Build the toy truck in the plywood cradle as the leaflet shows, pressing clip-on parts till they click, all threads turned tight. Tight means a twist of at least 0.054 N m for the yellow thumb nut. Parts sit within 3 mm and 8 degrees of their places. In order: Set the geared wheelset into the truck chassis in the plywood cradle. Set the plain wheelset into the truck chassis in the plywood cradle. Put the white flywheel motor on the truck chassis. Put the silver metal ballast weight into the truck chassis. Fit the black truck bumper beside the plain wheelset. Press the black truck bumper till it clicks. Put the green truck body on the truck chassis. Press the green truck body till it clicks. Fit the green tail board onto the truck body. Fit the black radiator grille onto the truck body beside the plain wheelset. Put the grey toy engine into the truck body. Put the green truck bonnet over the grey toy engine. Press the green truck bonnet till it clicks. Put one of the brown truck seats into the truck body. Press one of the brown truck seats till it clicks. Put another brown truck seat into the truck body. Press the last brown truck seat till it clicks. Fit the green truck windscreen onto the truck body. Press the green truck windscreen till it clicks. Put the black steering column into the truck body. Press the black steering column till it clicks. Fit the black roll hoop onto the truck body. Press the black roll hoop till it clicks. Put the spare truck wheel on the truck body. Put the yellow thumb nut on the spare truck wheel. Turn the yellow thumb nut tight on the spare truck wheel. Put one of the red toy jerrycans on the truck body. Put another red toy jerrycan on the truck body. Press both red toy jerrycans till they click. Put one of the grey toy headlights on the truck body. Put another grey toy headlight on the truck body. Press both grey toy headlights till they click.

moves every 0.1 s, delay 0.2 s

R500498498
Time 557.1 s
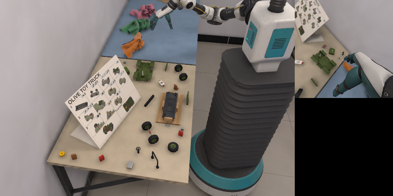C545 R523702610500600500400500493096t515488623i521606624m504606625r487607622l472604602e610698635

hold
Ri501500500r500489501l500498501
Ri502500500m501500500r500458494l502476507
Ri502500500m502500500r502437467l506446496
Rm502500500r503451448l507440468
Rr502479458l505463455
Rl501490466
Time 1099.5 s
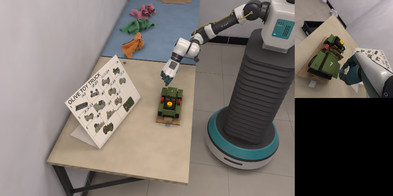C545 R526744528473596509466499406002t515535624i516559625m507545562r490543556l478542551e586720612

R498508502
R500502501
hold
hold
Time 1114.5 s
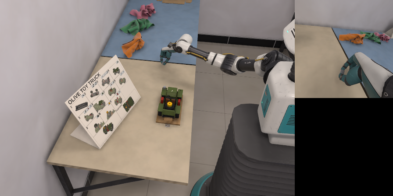C545 R527759598475595481440500580003t515533624i517557625m506545563r490543555l478542550e614718534

hold
hold
hold
hold
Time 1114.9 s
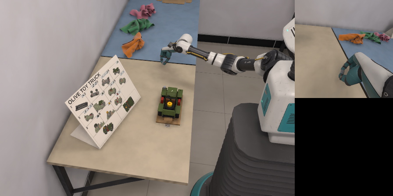C545 R527759599475595481440500580003t515533624i517557625m506545563r490543555l478542550e615718534

hold
hold
hold
R501486498
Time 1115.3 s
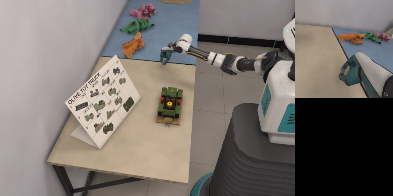C545 R527759599475595481440500580003t515533624i517557625m506545563r490543555l478542550e615718534

R501474498
R502459496500501500500
R504454491500503500500
R508458477500507500500
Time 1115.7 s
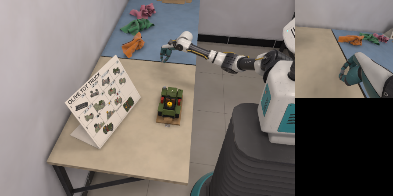C545 R527753598475595481440500580003t515533624i517557625m506545563r490543555l478542550e616717535

R513471461500512500500
R516484449500516499500t502512497i501490497
R517494446499517499500
R517499444499517499500
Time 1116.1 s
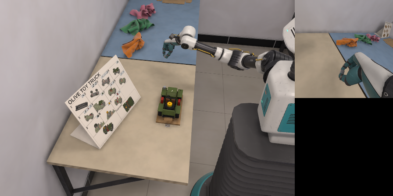C545 R530738588473595485451499587003t515533624i517557625m506545563r490543555l478542550e625714539

R517500444499518500500
R516499444499518500500
R516499445499518499500
R516499444499518499500
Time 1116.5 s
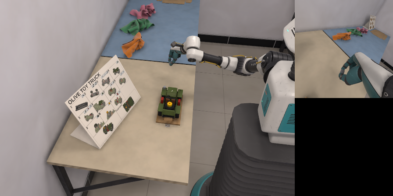C545 R537738564469595493477500597002t516534624i516559626m506545563r490543555l478542550e631726531

R516500444499518499500
R516500443499518499500
R515501445500517498500
R514506449500516498500t501510497i502488496
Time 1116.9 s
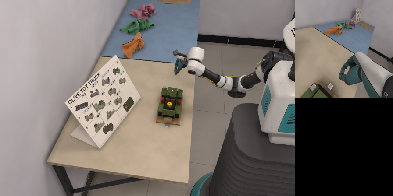C545 R542738545468595499499501600002t516534624i516559626m506545563r490543555l478542550e622740511

R513513456499514498500
R508520472499508499500
R503522488
R501516498
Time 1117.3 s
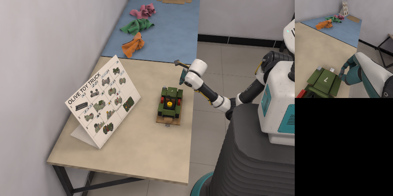C545 R547741526470595505520501598002t516534624i516558626m506545563r490543555l478542550e611748479

hold
hold
hold
hold
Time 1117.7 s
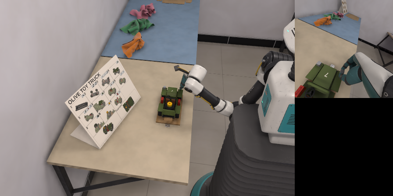C545 R547747525470595505521501598002t516534624i516558626m506545563r490543555l478542550e615750474

hold
R501499499502501501500
R501501499503501502500
R501504499
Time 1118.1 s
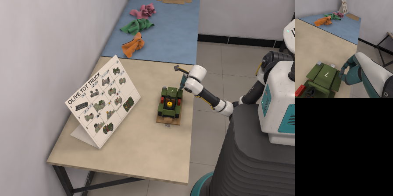C545 R547747525470595505521501598002t516534624i516558626m506545563r490543555l478542550e615750473

R501507499
R500509499
R500509499
hold
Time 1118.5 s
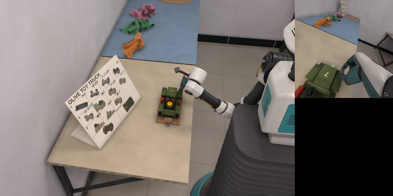C545 R547749525469595508521499598002t516534624i516558626m506545563r490543555l478542550e617750472

hold
hold
Rt500505498i501494498
Rt501500500i500499500
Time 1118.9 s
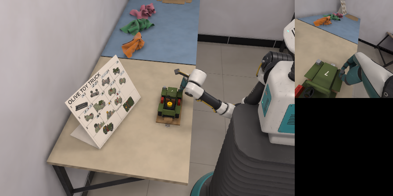C545 R547751525469595508521499598002t516534624i516558626m506545563r490543555l478542550e619750471

Rt500498500i500502500
Rt500496500i499504500
Rt499493500i499508499m500500502r500499502l500499501
Rm500498506r500496503l501498505
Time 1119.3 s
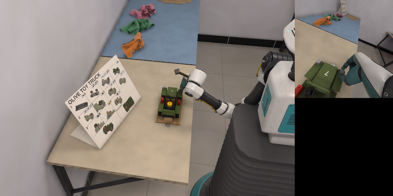C545 R547751525469595508521499598005t516532624i516560626m506545563r490543555l478542550e619750471

Rt499498500i499504500m500499504r500499505l500498504
Rm500498505r500499504l501498505
Ri500499500m500498504r500501505l501499504
Rm500499504l501499504
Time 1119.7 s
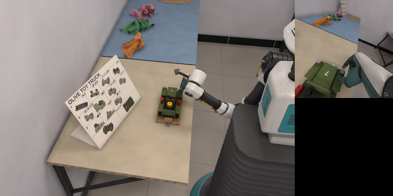C545 R547751525469595508521499598013t515527624i515568626m506543568r490541560l478540555e619751471

Rr500500503l500500502
Rm500501502r500500502l500500501
Rl500500501
Rm500501502r500499501
R501491499
R501484499
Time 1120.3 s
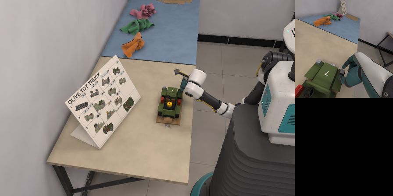C545 R547751525469595508521499598012t515527624i515567626m507543573r490541565l479539559e619751471

R500479499
R500482499
R500487499
hold
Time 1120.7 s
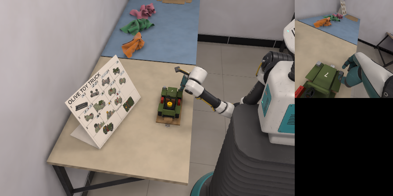C545 R547747525469595508521499598013t515527624i515567626m507543574r490540566l479539560e616750472

hold
hold
R500498499500496499500t500488500i500512500
R498498500500492499500t500476500i500524500
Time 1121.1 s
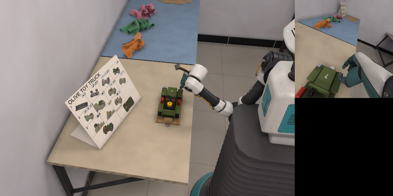C545 R547744525469595508521499598013t515527624i515567625m507543574r490540566l479539560e614749472

R497498500500487498500t500478500
R496498500500484497500
R495497500500482496500
R495498501500481496500
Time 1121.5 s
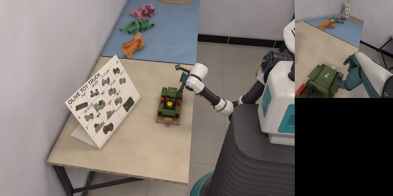C545 R546744525471595503508499600046t515505625i515589626m507543574r490540566l479539560e615750476

R495498501500481496500
R495497500501481496500
R495497500501481497500
R495498500501482497500
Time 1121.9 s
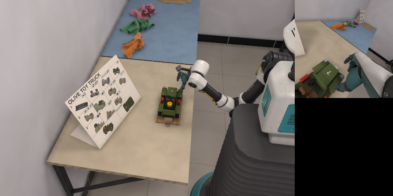C545 R544744526475597497485499599049t515503624i515590626m507543574r490540566l479539560e617749482

R495498500502482497500
R495497500502481497500
R495497500502481497500
R495497500502481497500
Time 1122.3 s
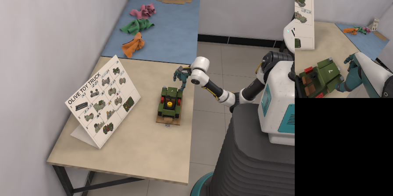C545 R542744526482598493460499592049t515503624i515591626m507543574r490540566l479539560e620748490

R495497499502481497500
R495497499502481497500
R495498499503482497500
R494498499503482498500
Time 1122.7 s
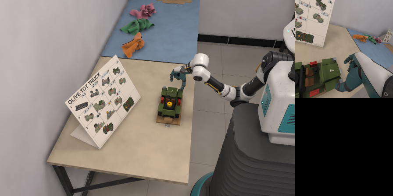C545 R540743527490599492435499576049t515503624i515591626m507543574r490540566l479539560e623745502

R494498499503482498500
R495497500503481498500
R495497500503481498500
R495497499503481499500
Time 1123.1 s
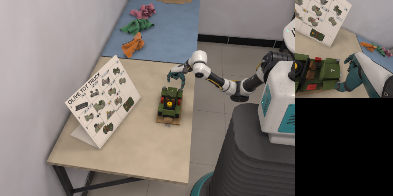C545 R538743527495600494419499559049t515503624i515591626m507543574r490540566l479539560e625743507

R495498498504482499500
R496498499504483499500
R496498499503486500500
R497498499502490500500
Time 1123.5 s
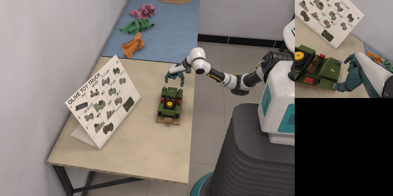C545 R537743527499600498407500536049t515503624i515591626m507543574r490540566l479539560e627738515

R499498499501494500500
hold
hold
hold
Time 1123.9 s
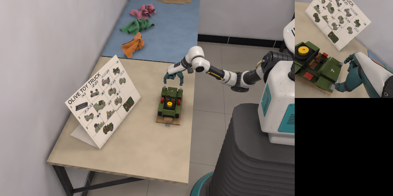C545 R535743528500600501402500521049t515503624i515591626m507543574r490540566l479539560e627736519

R499504498
R499510497499500500500
R499514497
R500514499
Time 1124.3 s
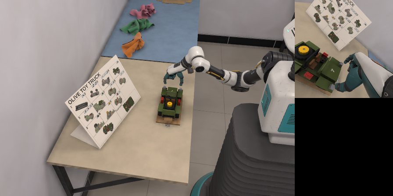C545 R535744528500600501402499520049t515503624i515591626m507543574r490540566l479539560e627736519

R501512499
R501510499
R501512499
R501516499t501501500
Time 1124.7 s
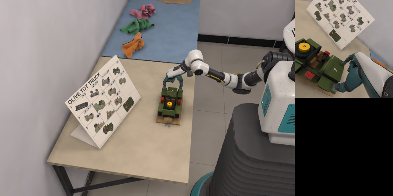C545 R535748527499600500402499520050t514502624i515591625m507543574r490540566l479539560e629738516

hold
R502516499
R503516499
Rt502502501
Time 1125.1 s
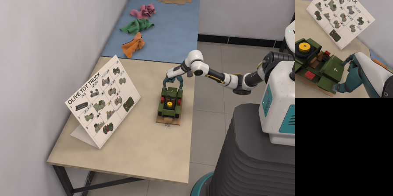C545 R535749527499600500402499520050t514502624i514591625m507543574r490540566l479539560e628738515

hold
R501516500
R499516500t503501501i501498500
R498516500
hold
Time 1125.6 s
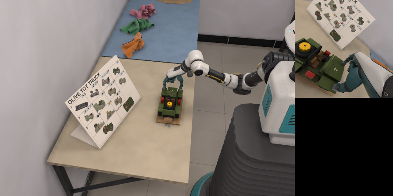C545 R535749527500600500402500520050t514503624i515592625m507543574r490540566l479539560e629738516

Rt503504501i501500501
hold
R502516499t503505501
Rt503506501i501502500
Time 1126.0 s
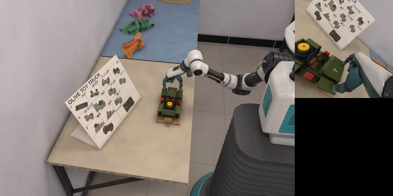C545 R534748527499600500402499520051t515500624i515589626m507543574r490540566l479539560e628738515

R502516499t503506501
Rt503506501
R502516499t503506501
Rt503507501
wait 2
R501505499
R501494499t503507501
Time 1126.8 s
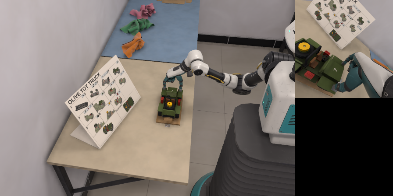C545 R535748527500600500402500520050t515502624i515591625m507543574r490540566l479539560e628738516

R500484499
R500476498t499500500i500499500
R500480497t498496499i499500500
Rt498495499i499500500
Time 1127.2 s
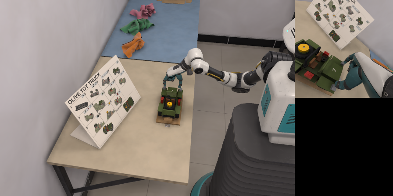C545 R535744528500600500402500520044t517508625i516591625m507543574r490540566l479539560e627736519

hold
hold
hold
R501499499
R501492500
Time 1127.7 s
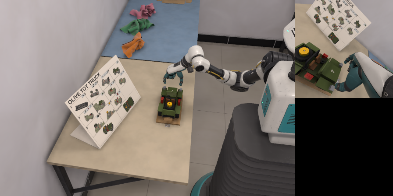C545 R535742527500600500402500520049t515503624i515591625m507543574r490540566l479539560e627736519

R501481502500501500500
R502470509500504500500t500488499i500511499
R504465520500509500500t499484498i500515498
R506462530500512500500
